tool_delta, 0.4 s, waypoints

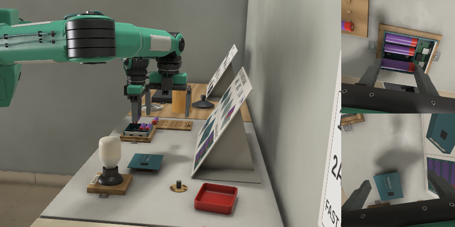R -2 309 1196, 0 100 0, 99 0 -12, 110. L -118 386 1431, 0 100 1, -12 1 -99, 64. Camera 460, 1 25 97, 100 -2 0

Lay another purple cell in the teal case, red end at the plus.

R500500500500500500500 L500500513500500500490
